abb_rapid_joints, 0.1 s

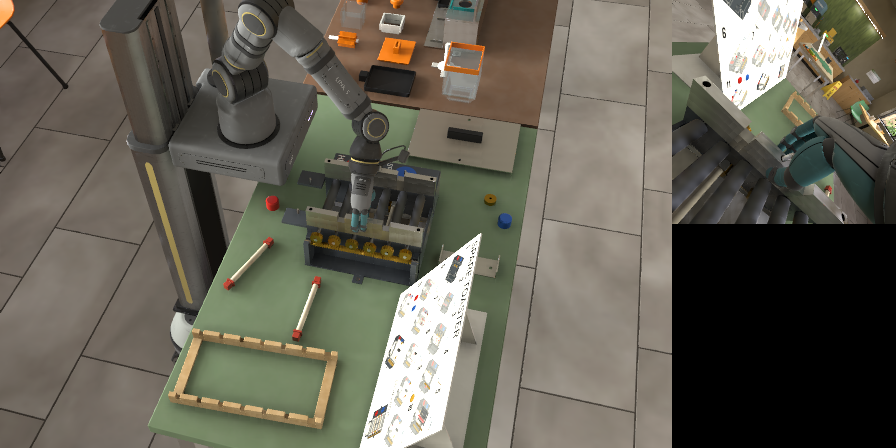R joints 38 22 23 123 -66 48 125, 392 -196 142, 0 2 -100, -2 -100 -2, 21, tips 12 22 105, 18 56 105, 3 56 105. Torso joints 587. Base. Camera 668 -1268 1458, -19 61 -77, 96 27 -3
MoveAbsJ [37.8,21.7,22.9,123.4,-65.6,47.5,125.4], vmax, fine, tool0;
g_MoveTo 20.7;
Set_thumb [12.3,22.5,104.6];
Set_index [17.6,55.6,104.9];
Set_middle [2.9,55.9,105.0];
Set_torso [587.1];
Set_base [0.0,0.0,0.0];

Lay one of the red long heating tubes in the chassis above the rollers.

MoveAbsJ [39.2,17.3,24.0,123.3,-60.3,49.4,120.6], vmax, fine, tool0;
g_MoveTo 22.4;
Set_thumb [12.5,22.2,104.6];
Set_index [17.6,56.8,104.9];
Set_middle [3.9,56.9,105.0];
Set_base [-0.1,0.0,0.0];
